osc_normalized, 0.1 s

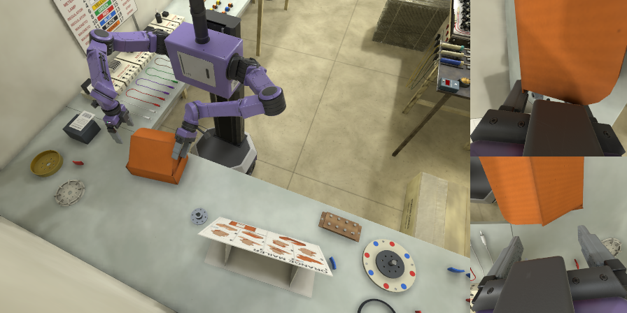R 565 -101 201, 9 5 -100, 96 28 10, 94. L 523 137 123, 76 -2 -64, -64 1 -76, 57. Base. Camera 930 672 1105, -45 -27 -85, -47 88 -3

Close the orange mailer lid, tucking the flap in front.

[-0.024, 0.076, -0.058, -0.028, 0.062, -0.017, -1.00, 0.000, 0.000, 0.000, 0.000, 0.000, 0.000, -0.21, 0.000, 0.000, 0.000]
